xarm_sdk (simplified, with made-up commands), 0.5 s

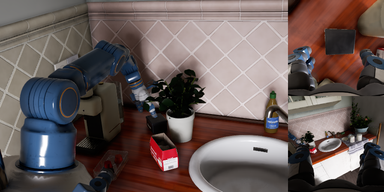R 398 -91 386, 34 94 -7, 90 -35 -25, 115, tips 0 -72 116, 15 70 117, -15 70 117. L -14 801 90, 30 9 -95, 72 -67 17, 106, tips 0 65 116, 15 -63 118, -15 -63 118. Camera 625 -461 740, -43 82 -38, 90 43 -8
right.set_servo_cartesian([397.7, -91.4, 385.5, -105.5, -74.8, -5.1])
right.set_gripper_position(850)
right.move_thumb(0.0, -71.6, 115.8)
right.move_index(15.3, 70.4, 117.4)
right.move_middle(-15.3, 70.4, 117.4)
left.set_servo_cartesian([-14.4, 801.5, 90.0, 170.0, -15.6, 49.6])
left.set_gripper_position(784)
left.move_thumb(0.0, 65.1, 116.2)
left.move_index(15.2, -63.3, 117.8)
left.move_middle(-15.2, -63.3, 117.8)

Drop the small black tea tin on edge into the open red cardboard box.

right.set_servo_cartesian([397.4, -91.4, 385.5, -105.5, -74.8, -5.1])
left.set_servo_cartesian([-12.7, 798.1, 76.7, 171.6, -14.4, 48.8])
left.set_gripper_position(755)
left.move_thumb(0.0, 64.0, 116.2)
left.move_index(15.2, -64.3, 117.8)
left.move_middle(-15.2, -64.3, 117.8)
